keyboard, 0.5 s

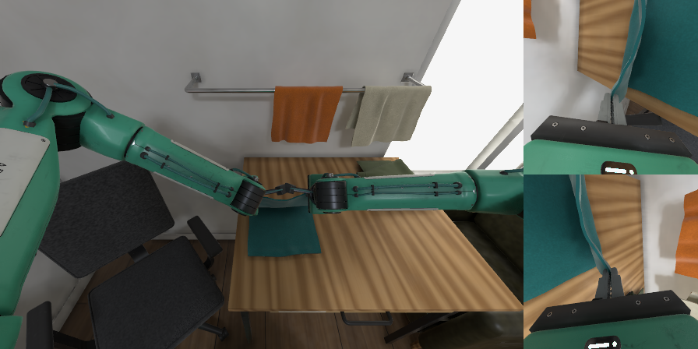R 160 501 470, -1 72 70, 0 -70 72, 3. L -35 505 467, 0 72 69, 0 69 -72, 3. Base. Head 0 41. Camera 1451, 0 66 75, 100 0 0

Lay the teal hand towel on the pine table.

R> d2 f31 s35 x3 L> d1 f30 s36 x2
